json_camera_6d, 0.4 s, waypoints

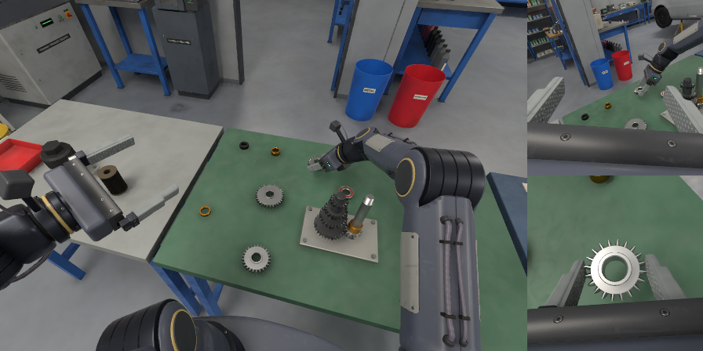R 186 -44 877, -44 18 88, 72 -53 46, 65. L -189 -15 421, 66 -51 54, 70 69 -20, 110. Base. Camera 699, 0 -66 -75
{"right": {"position": [0.186, -0.044, 0.877], "rotation": [-0.545, -0.832, -0.105, 0.715, -0.527, 0.459], "gripper": 0.065}, "left": {"position": [-0.189, -0.015, 0.421], "rotation": [0.269, -0.515, -0.814, 0.699, 0.686, -0.203], "gripper": 0.110}, "base": [0.000, 0.000, 0.000]}

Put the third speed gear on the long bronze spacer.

{"right": {"position": [0.214, -0.054, 0.725], "rotation": [-0.600, -0.786, -0.150, 0.635, -0.582, 0.508], "gripper": 0.055}, "left": {"position": [-0.189, -0.015, 0.420], "rotation": [0.270, -0.514, -0.814, 0.699, 0.686, -0.202], "gripper": 0.110}, "base": [0.000, 0.000, 0.000]}
